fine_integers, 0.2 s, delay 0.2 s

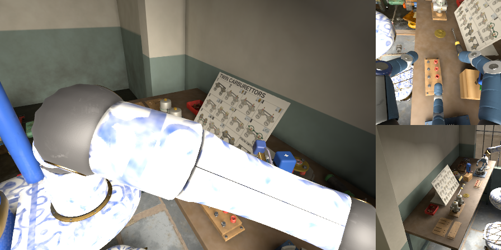R 404 -246 1049, 17 84 -52, 87 -37 -33, 79, tips 0 -48 147, 41 24 146, -41 24 146. Base. Camera 118 -483 1410, 44 73 -52, 86 -50 2
40422,-24584,104874,-19617,-10493,-7946,7934,0,-4776,14678,4127,2386,14646,-4121,2376,14649,0,0,0

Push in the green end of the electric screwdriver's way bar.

42072,-33058,103324,-17497,-18552,-10606,7958,0,-4774,14683,4203,2442,14713,-4187,2408,14716,-1,7,0
